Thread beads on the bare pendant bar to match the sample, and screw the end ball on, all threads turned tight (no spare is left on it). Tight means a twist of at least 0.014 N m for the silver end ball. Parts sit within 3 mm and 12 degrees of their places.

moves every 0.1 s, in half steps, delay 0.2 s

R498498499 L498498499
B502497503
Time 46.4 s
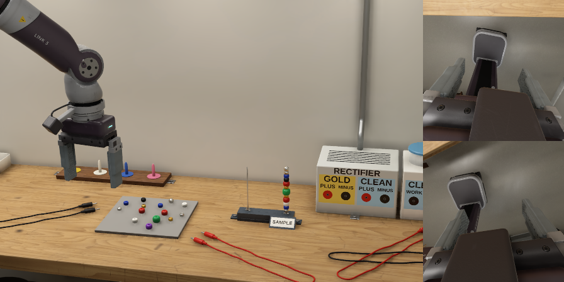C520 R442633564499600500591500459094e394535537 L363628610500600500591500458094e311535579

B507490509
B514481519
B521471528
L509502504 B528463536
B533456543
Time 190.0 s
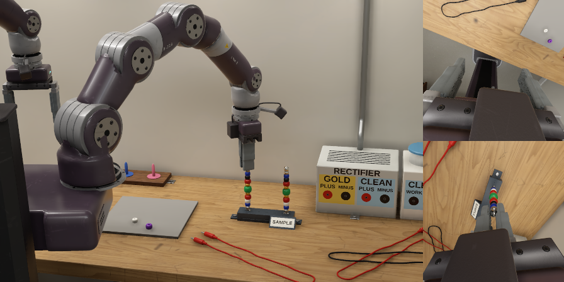C520 R521669662500600500482500598013e485568622 L396628647500600500600500498094e361537597

R498498499500614500500
R498498499500614500500
R499496498500612500500
R499496496502612499500
R497496497502614499500
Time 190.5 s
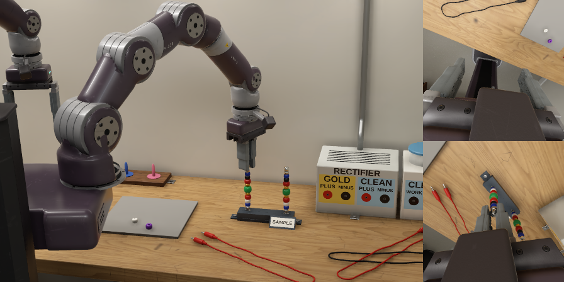C520 R521669663500600500576500565013e485568623 L396628647500600500600500498094e361537597

R498496499500614500500
R499496498501614502500
R499498498501614502500
R498498499500614500500
R498498499500614500500
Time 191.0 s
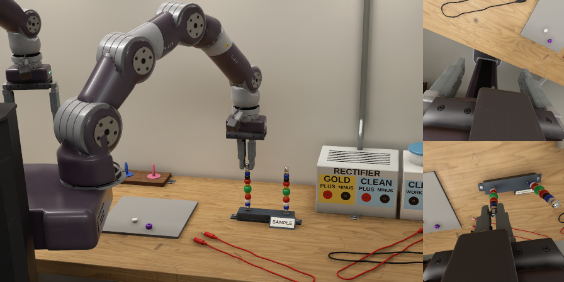C520 R521669663500600500595500468013e485568623 L396628647500600500600500498094e361537597

R497496497502614499500
R499496496502614499500
R499496498500614500500
R498496499500614500500
R498496499500614500500
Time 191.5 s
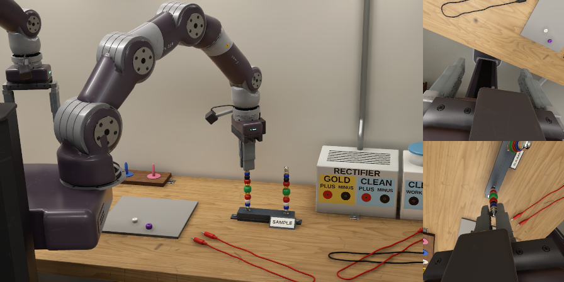C520 R521669663500600500519500402013e485568622 L396628647500600500600500498094e361537597

R497496497502614499500
R497496497502614499500
R497498497500614500500
R499498498500614500500
R498498499500614500500
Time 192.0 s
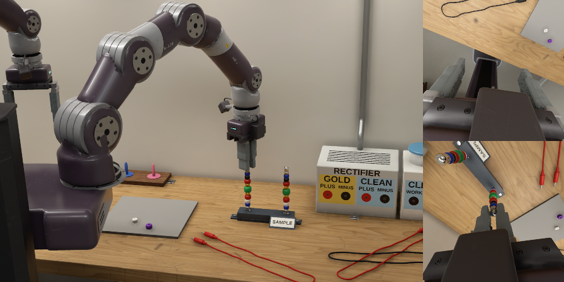C520 R521669662500600500425500434013e485568622 L396628647500600500600500498094e361537597

R498498499502616499500
R498498499502608499500
R497496497500568500500
R497496497500526500500
hold
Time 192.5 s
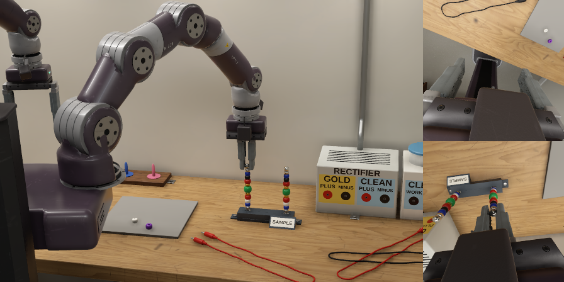C520 R521669663500600500403500526013e485568622 L396628647500600500600500498094e361537597

hold
R498496499500500500528
hold
hold
hold
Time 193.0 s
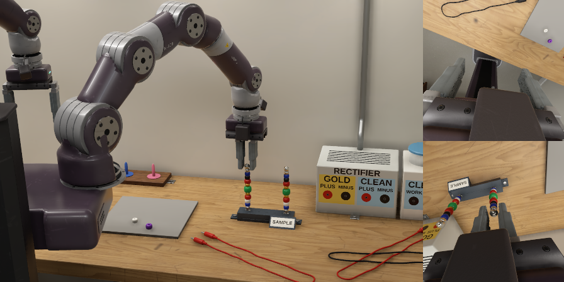C520 R521669663500600500405500531035e485568622 L396628647500600500600500498094e361537597

R499496498
R499484498
R497466497
R489440489
R479424477
R459434455
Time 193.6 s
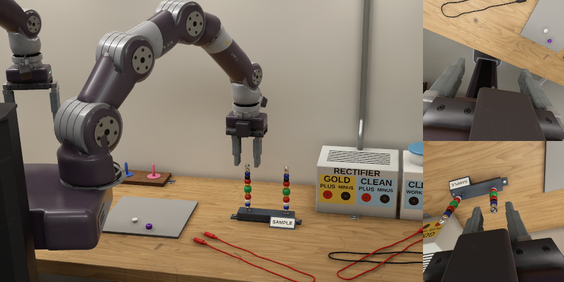C520 R521665662500600500405500531041e484566621 L396628647500600500600500498094e361537597

R441456435
R433472427
R435478428
R450484445
R465490464
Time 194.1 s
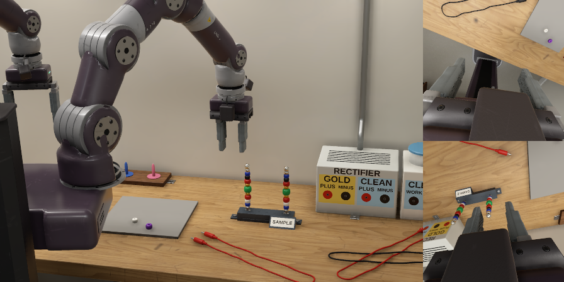C520 R510652650500600501405500531041e474550611 L396628646500600500600500498094e361537597

R483496482
hold
R497500497
hold
hold
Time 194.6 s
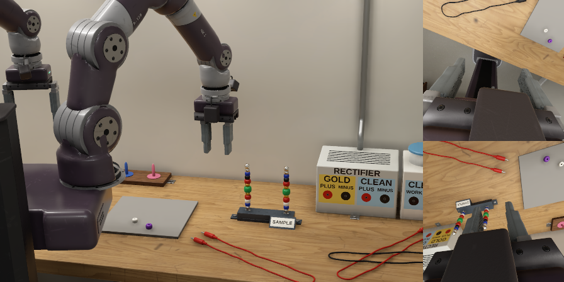C520 R503650642500600500405500531041e469545605 L396628647500600500600500498094e361537597

hold
hold
hold
hold
hold
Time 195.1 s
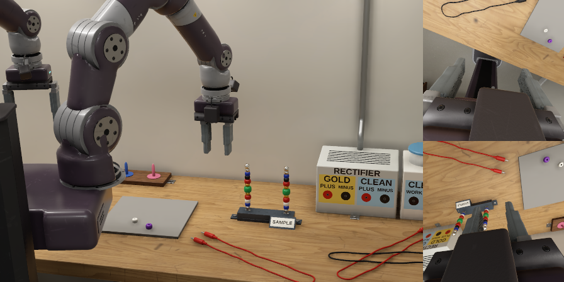C520 R503650642500600500405500531041e469545605 L396628647500600500600500498094e361537597

hold
hold
hold
hold
hold
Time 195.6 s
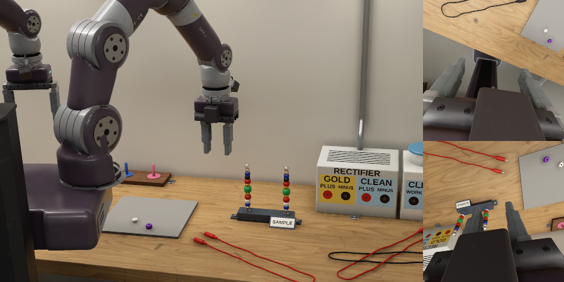C520 R503650642500600500405500531041e469545605 L396628647500600500600500498094e361537597

done
